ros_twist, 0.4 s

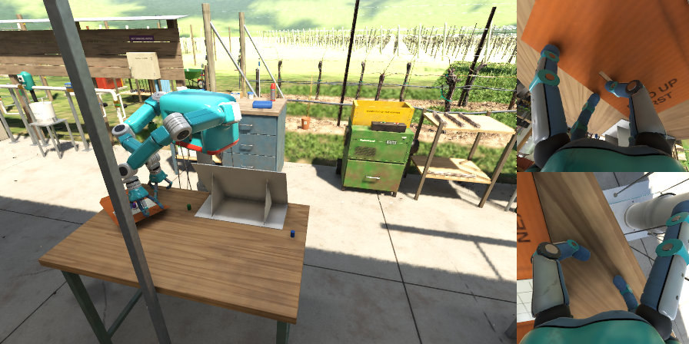R 338 -2 15, -18 -11 -98, -55 84 1, 48, tips 0 -31 111, 96 0 108, 0 30 111, -98 0 106. L 551 170 51, 7 40 -92, -18 -90 -40, 16, tips 0 14 122, 77 0 122, 0 -16 123, -75 0 122. Base. Camera 1036 1110 762, -73 -49 -48, -56 83 -1

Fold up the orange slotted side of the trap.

right_twist: {linear: {x: 0.000, y: 0.000, z: 0.000}, angular: {x: 0.00, y: 0.00, z: 0.00}}
right_gripper: {position: 0.049}
right_thumb: {thumb_x: 0.000, thumb_y: 0.000, thumb_z: 0.000}
right_index: {index_x: 0.000, index_y: 0.000, index_z: 0.000}
right_middle: {middle_x: 0.000, middle_y: 0.000, middle_z: 0.000}
right_ring: {ring_x: 0.000, ring_y: 0.000, ring_z: 0.000}
left_twist: {linear: {x: -0.007, y: -0.040, z: 0.051}, angular: {x: 0.64, y: -0.12, z: -0.01}}
left_gripper: {position: 0.001}
left_thumb: {thumb_x: 0.000, thumb_y: 0.000, thumb_z: 0.000}
left_index: {index_x: 0.000, index_y: 0.000, index_z: 0.000}
left_middle: {middle_x: 0.000, middle_y: 0.000, middle_z: 0.000}
left_ring: {ring_x: 0.000, ring_y: 0.000, ring_z: 0.000}
cmd_vel: {linear: {x: 0.000, y: 0.000}, angular: {z: 0.000}}
